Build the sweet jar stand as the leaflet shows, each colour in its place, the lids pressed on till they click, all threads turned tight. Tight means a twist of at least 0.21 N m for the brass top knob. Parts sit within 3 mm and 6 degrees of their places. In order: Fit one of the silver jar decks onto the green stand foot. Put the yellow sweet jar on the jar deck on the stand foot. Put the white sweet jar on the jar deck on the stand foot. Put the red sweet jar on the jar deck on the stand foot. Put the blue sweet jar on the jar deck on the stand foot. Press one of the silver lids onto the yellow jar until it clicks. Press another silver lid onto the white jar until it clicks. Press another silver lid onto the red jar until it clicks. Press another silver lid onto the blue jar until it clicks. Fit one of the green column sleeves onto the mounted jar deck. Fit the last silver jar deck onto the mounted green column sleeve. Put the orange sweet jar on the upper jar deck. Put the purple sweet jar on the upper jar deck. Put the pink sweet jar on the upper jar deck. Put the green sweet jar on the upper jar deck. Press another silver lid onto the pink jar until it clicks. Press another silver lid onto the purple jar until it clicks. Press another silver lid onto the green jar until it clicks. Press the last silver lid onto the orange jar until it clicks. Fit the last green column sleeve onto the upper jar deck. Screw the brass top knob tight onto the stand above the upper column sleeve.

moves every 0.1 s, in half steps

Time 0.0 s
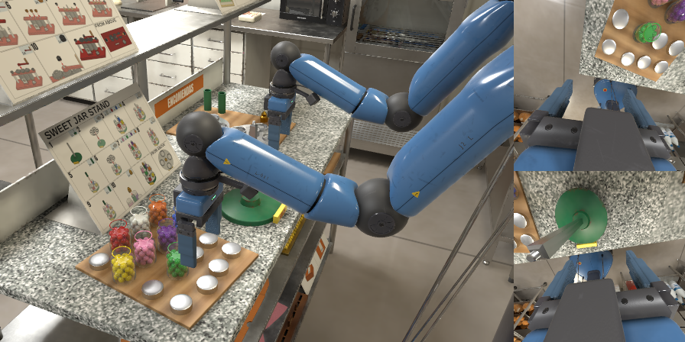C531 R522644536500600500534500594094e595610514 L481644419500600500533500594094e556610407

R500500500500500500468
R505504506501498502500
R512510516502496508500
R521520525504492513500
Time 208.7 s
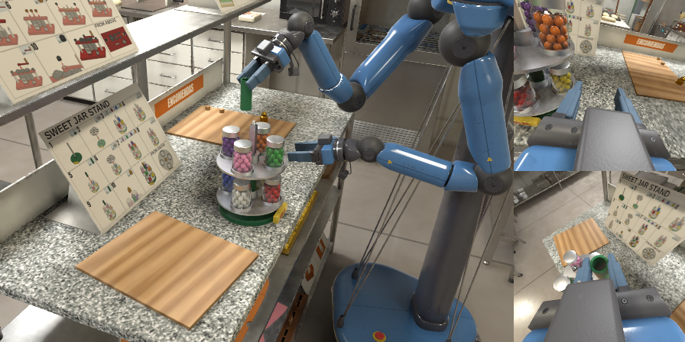C531 R497609547437558448437500577031e582634602 L534665561410526535537500593061e661652510

R524474417500484500500
R521484430500486500500
R518494443498488502500
R512504464498492502500
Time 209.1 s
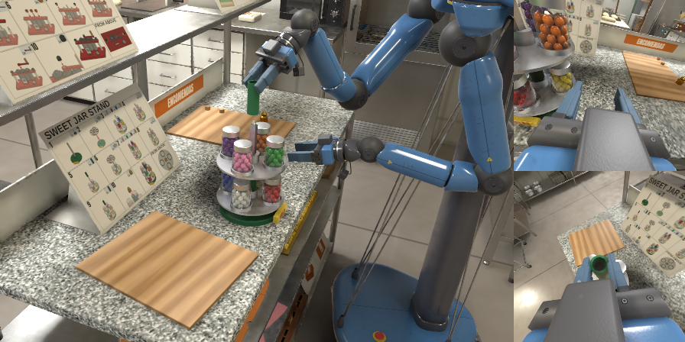C531 R502605532442558442429500571031e581630595 L534665561410526535537500593061e661652510

R506510482500496500500
R503508493
hold
hold
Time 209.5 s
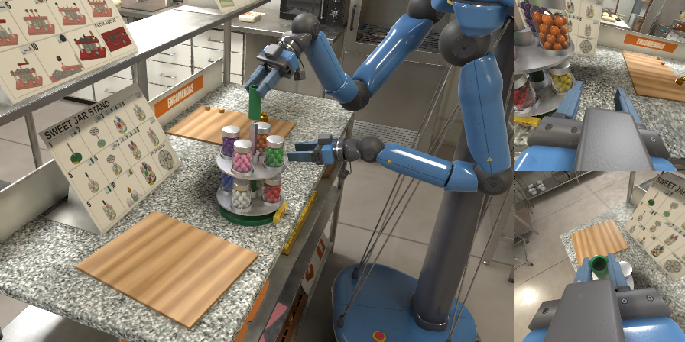C531 R503607528444557441427500569031e582631594 L534665561410526535537500593061e661652510

hold
R500502500
R500506500
R498510500
R498510502
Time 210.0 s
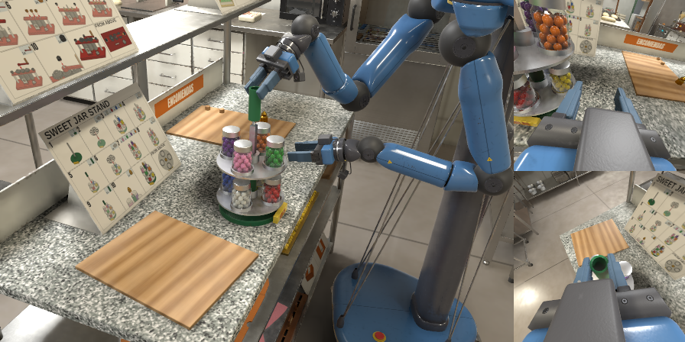C531 R503608528444557441427500569031e583631594 L534665561410526535537500593061e661652510

R500510502
R502508500
R502508500
R500508500
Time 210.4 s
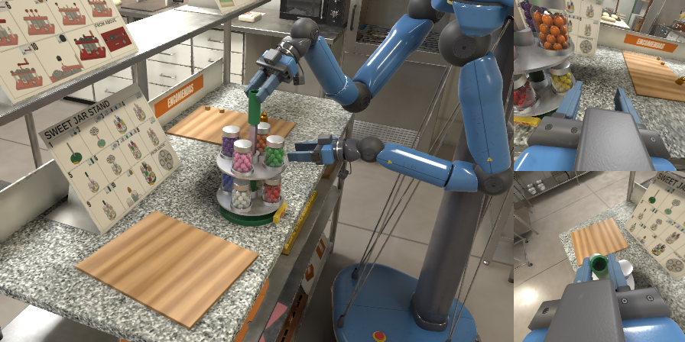C531 R503610528444557441427500569031e583632595 L534665561410526535537500593061e661652510

R500510500
R500510500
R500510500
R500510502
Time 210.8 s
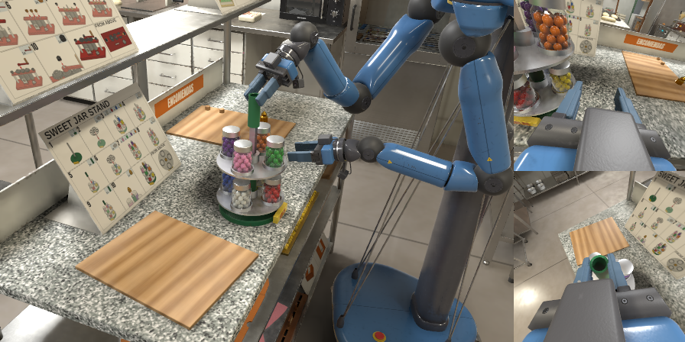C531 R502613528444557441427500569031e584633596 L534665561410526535537500593061e661652510

R500508502
hold
hold
hold
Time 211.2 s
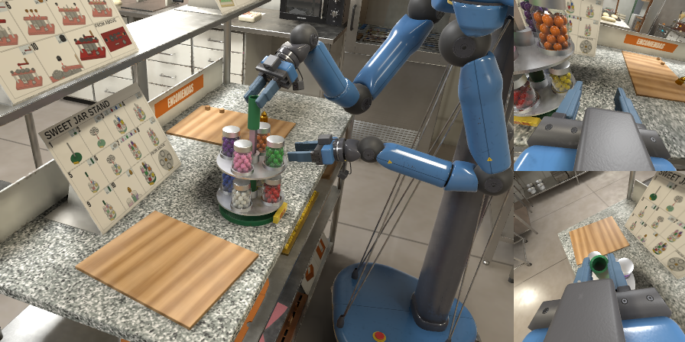C531 R502614528444557441427500569031e585634596 L534665561410526535537500593061e661652510

R502514500
R502532500
R500548500
R500558500
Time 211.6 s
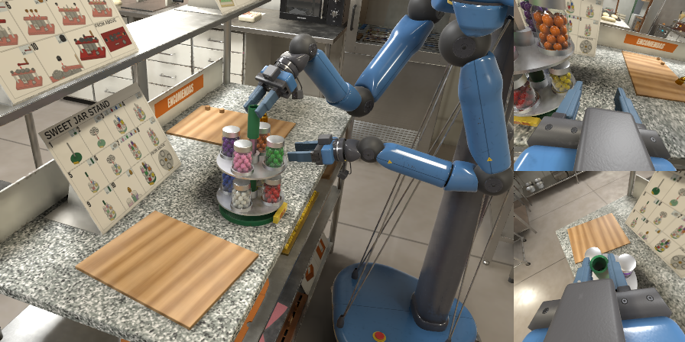C531 R502622528444557441427500569031e587637598 L534665561410526535537500593061e661652510

R502556500498500500500
R502546500
R500534500
R500524500500500500519
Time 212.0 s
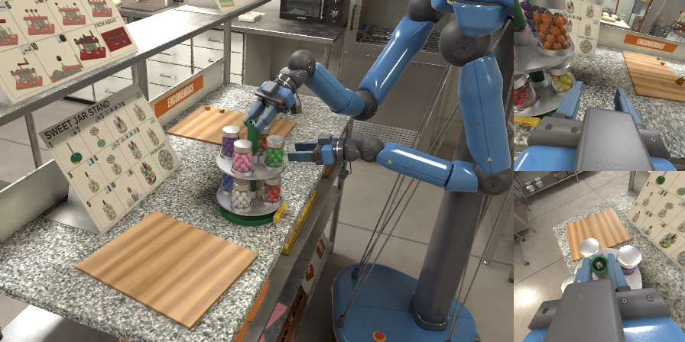C531 R502632528444557440427500569031e592641600 L534665561410526535537500593061e661652510

R500512500
hold
hold
hold
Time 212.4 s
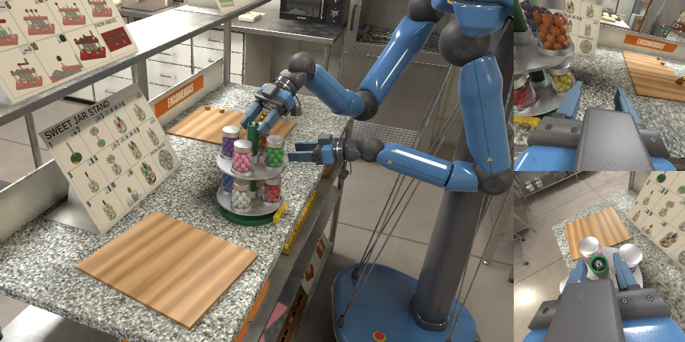C531 R502633528443557440427500569050e592642601 L534665561410526535537500593061e661652510

hold
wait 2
R511488512
R522478526
R530474540502498498500
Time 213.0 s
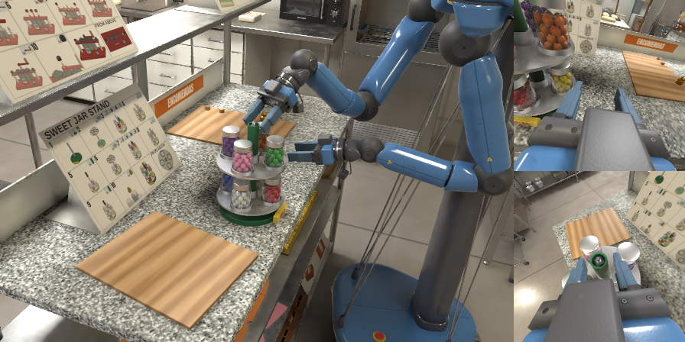C531 R505630531443557440427500569050e593643602 L534665561410526536537500593061e661652510

R530476553503498497500
R525486572507496494500
R519500592510494490500
R511516600512494489500
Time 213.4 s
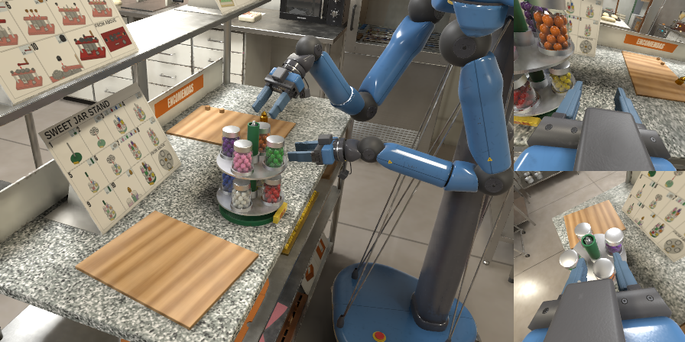C531 R511627546448562441425500567050e593645608 L534665561410526536537500593061e661652510

R505526601514492489500
R503536602514492489500
R498542601514492489500
R496548597514492489500
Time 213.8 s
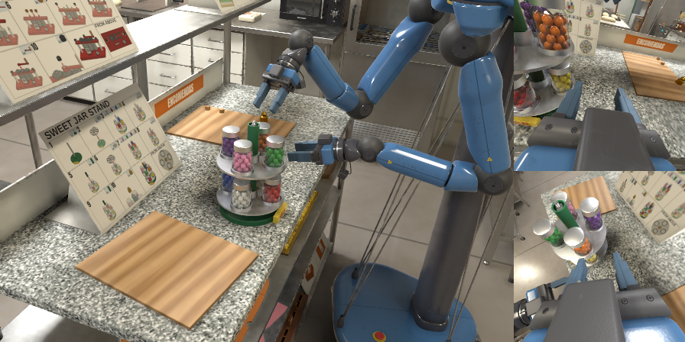C531 R511635569456571445422500562050e593647618 L534665561410526536537500593061e661652510

R495552594514494489500
R495554594514494489500
R493554594514494489500
R494554592514494491500
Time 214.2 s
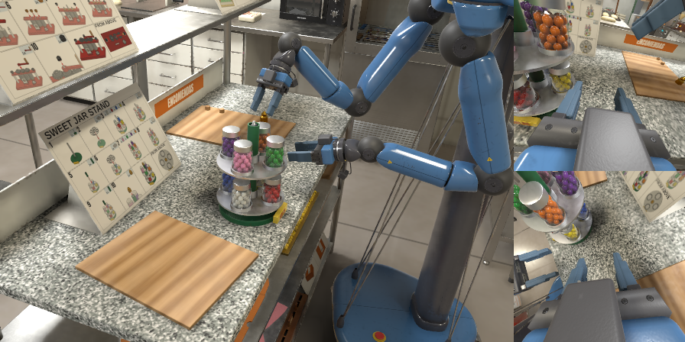C531 R510645587464579450419500558050e593648626 L534665561410526536537500593061e661652510

R494552592514494491500
R495552594516494490500
R495552594516494490500
R495552594514494491500
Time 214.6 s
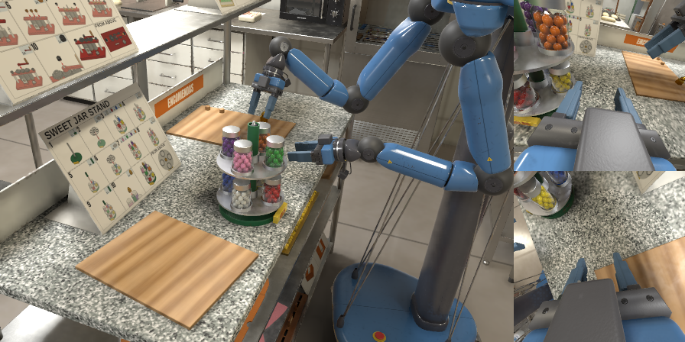C531 R509657608473586458416500554050e593648633 L534665561410526536537500593061e661652510

R495550594515494493500
R493550594515494493500
R493552594517494492500
R495554594517494492500
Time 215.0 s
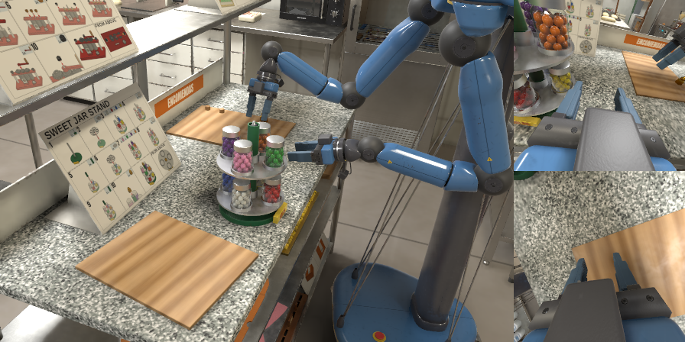C531 R507670631482593467413500549050e591647639 L534665561410526535537500593061e661652510

R496552591517494492500
R497548593517494492500
R500544598519492492500
R506530599521492491500
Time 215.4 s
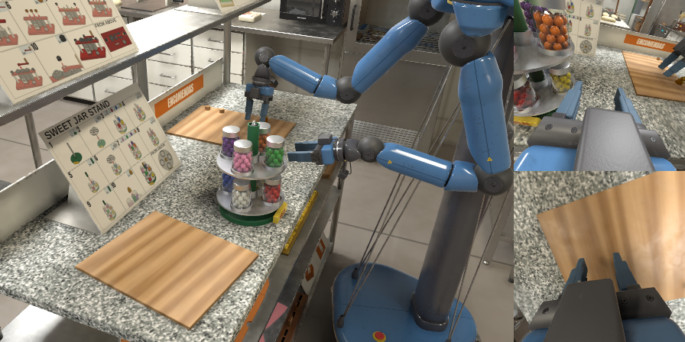C531 R507681653490597478410500544050e588644645 L534665561410526535537500593061e661652510

R512516598521492491500
R521498594521492491500
R528484586519492492500
R528478569517492494500
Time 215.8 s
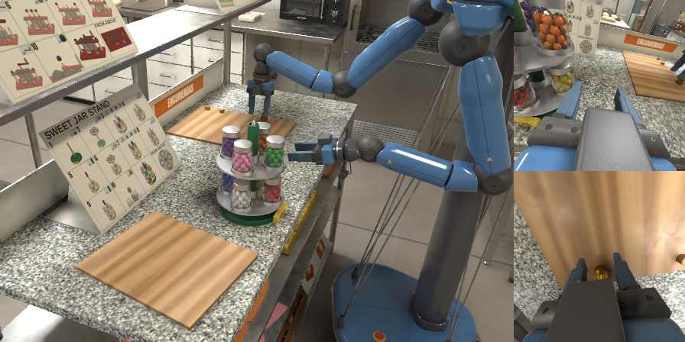C531 R511682673497600492408501538050e586641651 L534665561410526535537500593061e661652510

R527482555515494494500
R518496535509496496500
R510508518506498499500
R506508507
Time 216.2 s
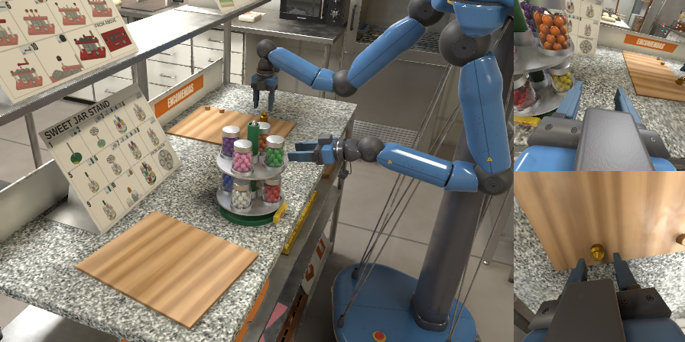C531 R515681682500600499406500535050e587641653 L534665561410526535537500593061e661652510

hold
hold
R502510498
R503522495
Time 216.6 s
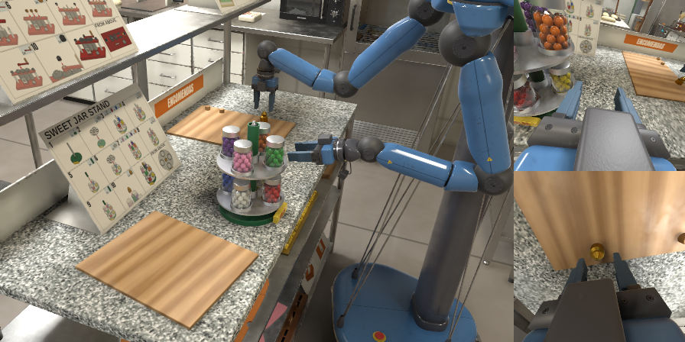C531 R516682682500600500406500535050e587642652 L534665561410526535537500593061e661652510

R503528493
R503530493
R501530496
R500528500
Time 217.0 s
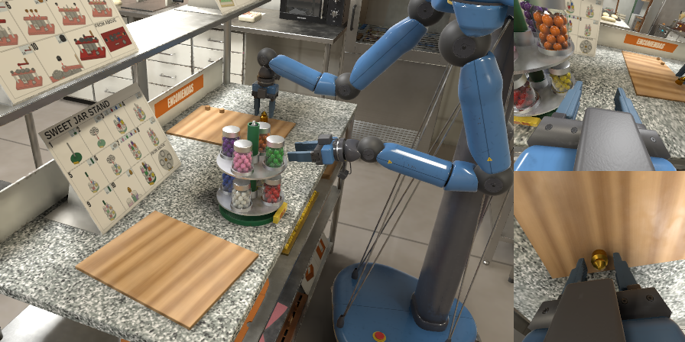C531 R516689681500600500406500535050e589643651 L534665561410526535537500593061e661652510

R500524500
R502518500
R500510500
hold
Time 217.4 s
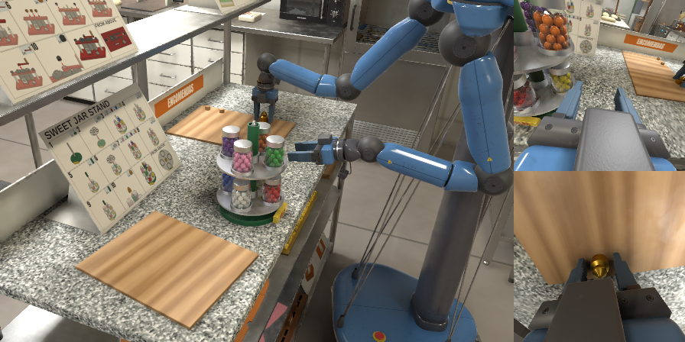C531 R516693681500600500406500535050e589644651 L534665561410526535537500593061e661652510

hold
R500498500500500500460
R500498500500500500460
R500500500500500500460
hold
R502500500500500500460
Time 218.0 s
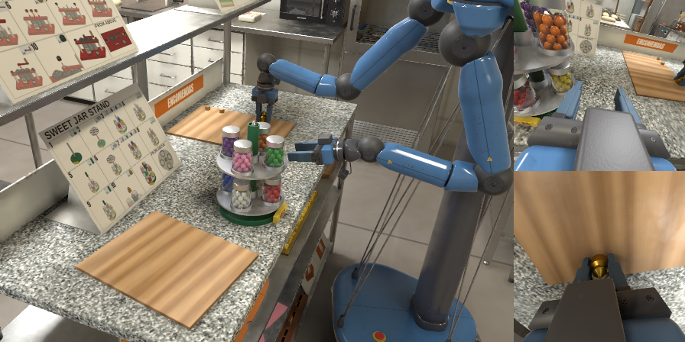C531 R516693681500600500406500535032e589644651 L534665561410526535537500593061e661652510

R502498500500500500468
R500496500
R500480500
R500464498
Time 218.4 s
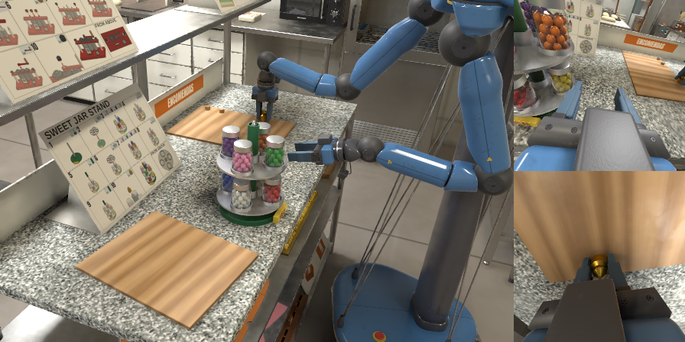C531 R516690681500600500406500535031e589644651 L534665561410526535537500593061e661652510

R493458487500494500500
R485460471500488500500
R476468448500480500500
R468476429500472500500
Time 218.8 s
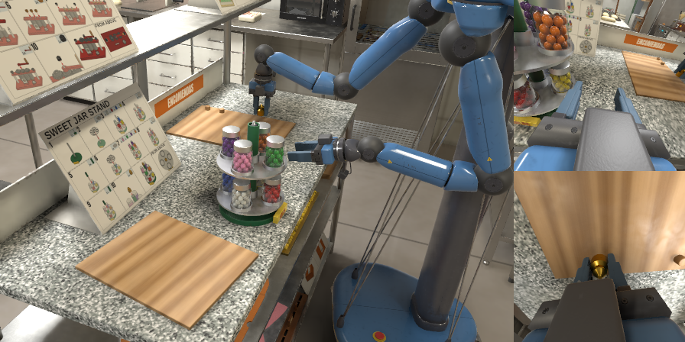C531 R513683675500600500404500527031e587642649 L534665561410526535537500593061e661652510

R463484418500466500500
R462488414500464500500
R464488412500464500500
R465488411500464500500
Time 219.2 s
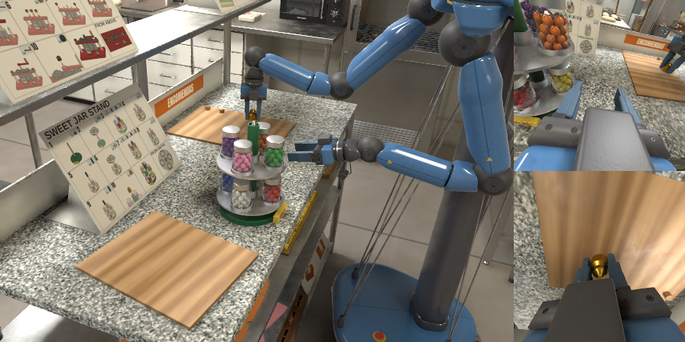C531 R504680653500600501400500496031e581640642 L534665561410526535537500593061e661652510

R465484411498464500500
R467480409498464500500
R471476408500464500500
R473474408500464500500
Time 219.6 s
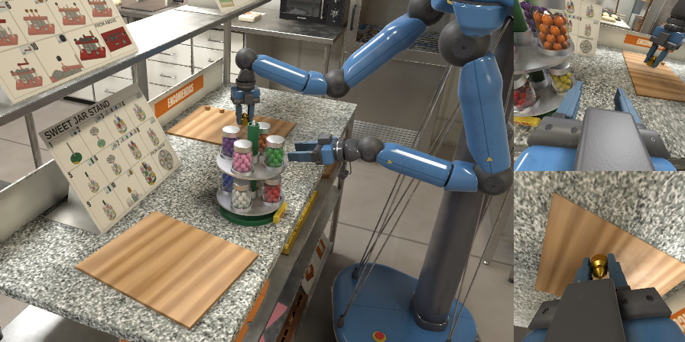C531 R496676633500600501405501469031e575635633 L534665561410526535537500593061e661652510

R473468408498464500500
R475466409498464500500
R475464409500464500500
R477462407500464500500
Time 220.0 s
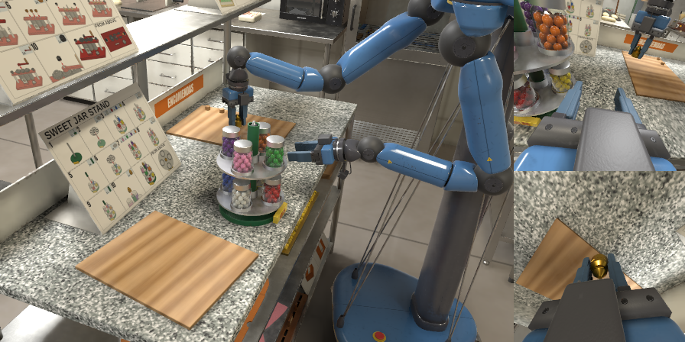C531 R491668612501600500418501443031e569628624 L534665561410526535537500593061e661652510

R479460406500464500500
R479458408498464500500
R482454410498464500500
R484452411500464502500
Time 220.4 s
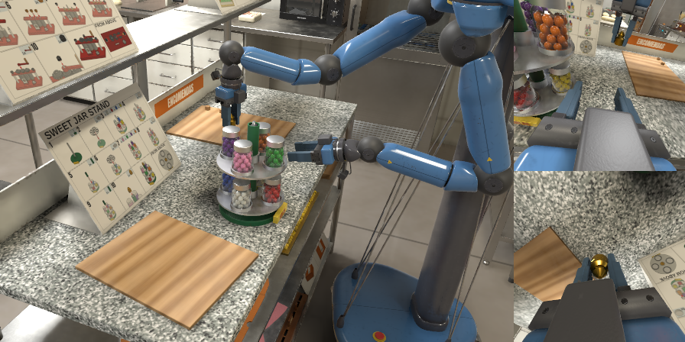C531 R486659592501600500437501423031e562617613 L534665561410526535537500593061e661652510

R484448413500466502500
R488444412498466500500
R491440416498464500500
R495438417500464500500
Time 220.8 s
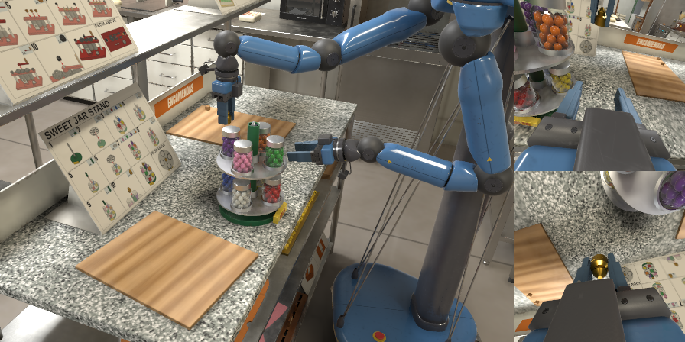C531 R484647573500600500460500408031e558602602 L534665561410526535537500593061e661652510

R502436420500464500500
R508436420498464500500
R519438422498464500500
R527440422500464500500
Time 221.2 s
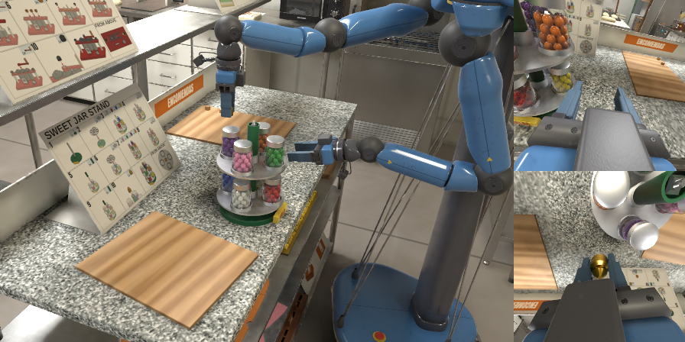C531 R486633555500600500487500401031e557585592 L534665561410526535537500593061e661652510

R536446424500466500500
R544450424500466500500
R549460427500466500500
R548468434500468500500
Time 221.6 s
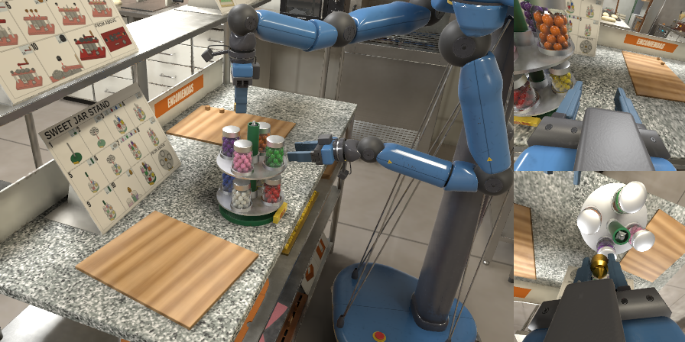C531 R495624540500600500511500401031e561578583 L534665561410526535537500593061e661652510

R545480447500472500500
R538490459500478500500
R526504471500486498500
R515512486500494498500
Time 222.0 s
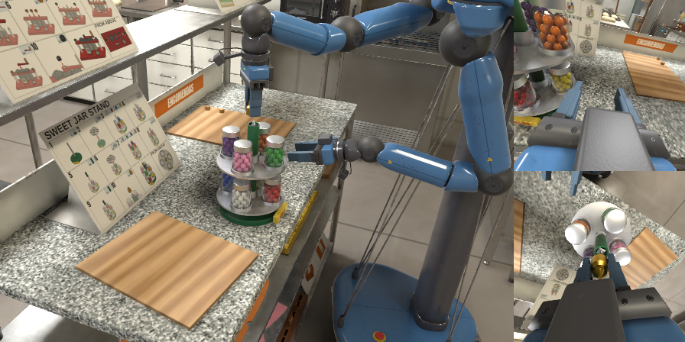C531 R503622530501600500528500404031e565580577 L534665561410526535537500593061e661652510

R507508494498498500500
hold
R500498500500500500500
hold
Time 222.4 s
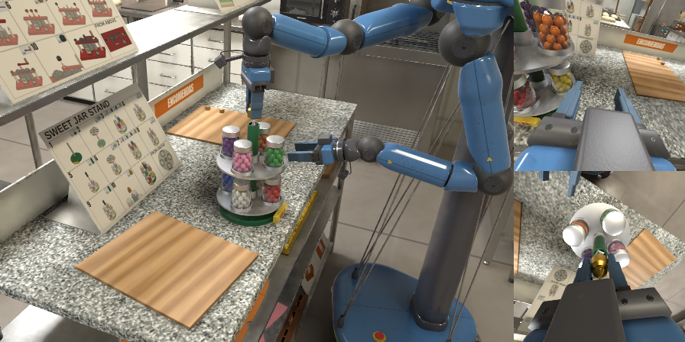C531 R504623530500600500528500404031e566582577 L534665561410526535537500593061e661652510

hold
R500504500
R500512500
R500514502
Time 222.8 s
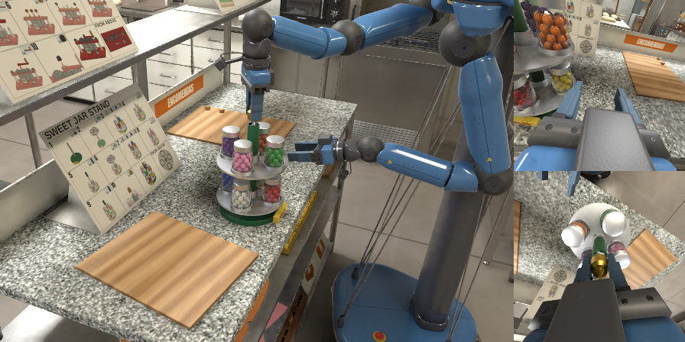C531 R504625529500600500528500404031e566582577 L534665561410526535537500593061e661652510

R500514500
R500514500
R502510500
R502510500
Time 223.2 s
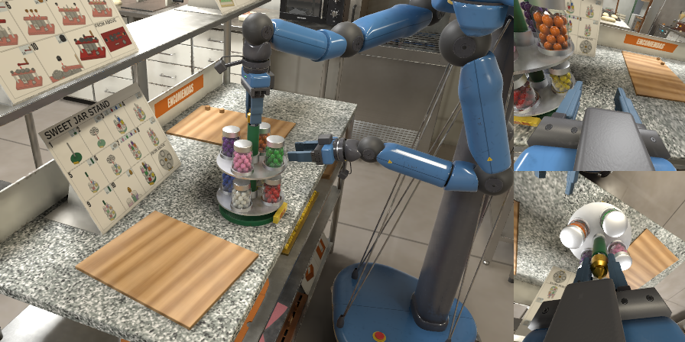C531 R504627529500600500528500404031e566584577 L534665561410526535537500593061e661652510

hold
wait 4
R502508500
R500508500
hold
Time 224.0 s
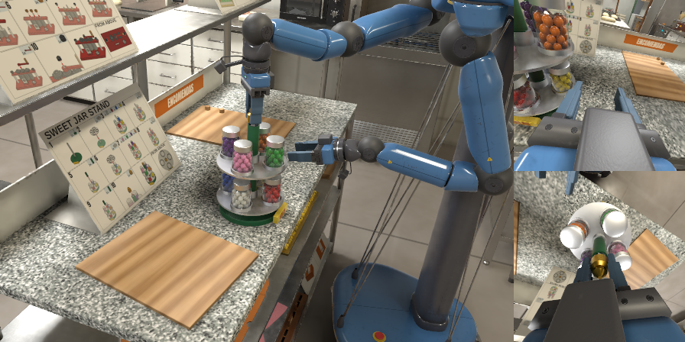C531 R504627529500600500528500404031e566583577 L534665561410526535537500593061e661652510

R502508502
hold
hold
R504506499
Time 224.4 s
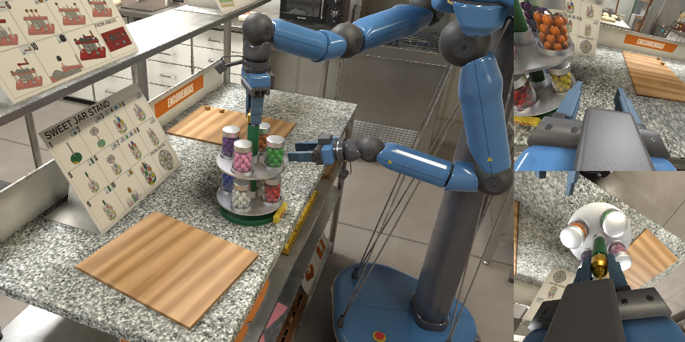C531 R504627529500600500528500404031e566584577 L534665561410526535537500593061e661652510

hold
R502508498
R500502498
R500502498
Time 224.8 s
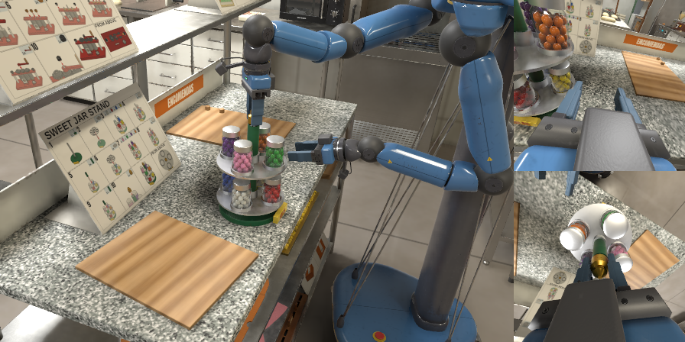C531 R504628530500600500528500404031e566584577 L534665561410526535537500593061e661652510

R500504500
hold
R500506500
R500508500
hold
R500510500502500498500
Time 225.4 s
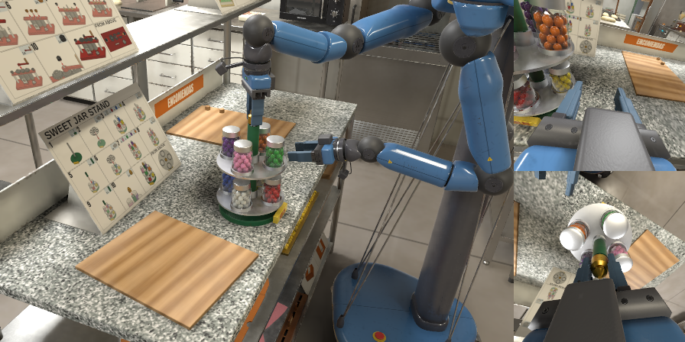C531 R504628530500600500528500404031e566585577 L534665561410526535537500593061e661652510

hold
R500508500
hold
R502508500
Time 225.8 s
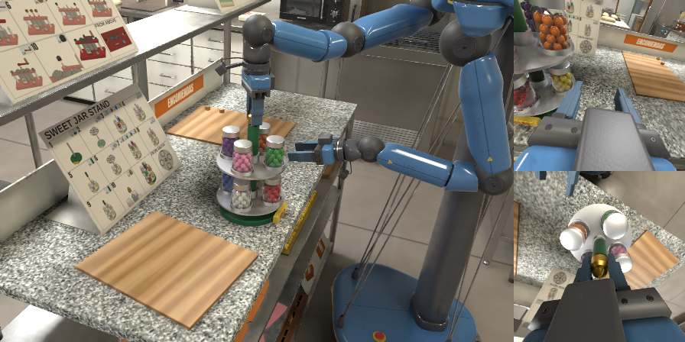C531 R504628530501600500528500404031e566584577 L534665561410526535537500593061e661652510

R500508498
hold
R498508500
R498508502
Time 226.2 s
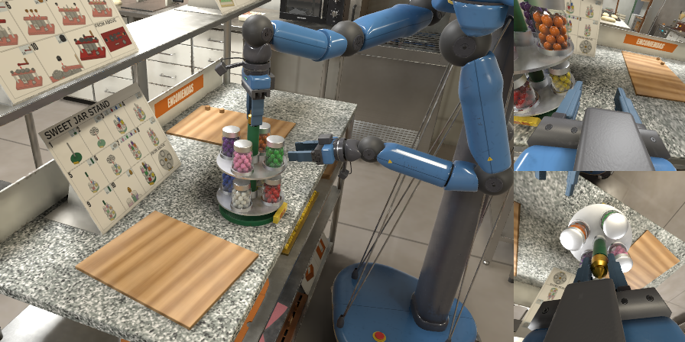C531 R504628530501600500528500404031e566583577 L534665561410526535537500593061e661652510

hold
R500508502
hold
R503508503
